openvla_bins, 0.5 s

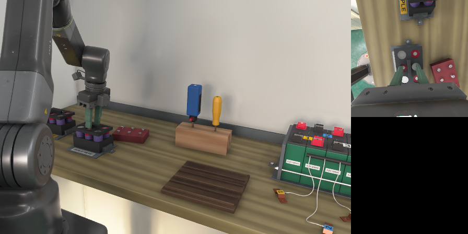R -285 20 1073, -16 91 38, 44 -28 85, 34. Base. Camera 477, 4 -94 -33

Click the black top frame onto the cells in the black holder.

129 92 116 129 128 128 93 128 128 128
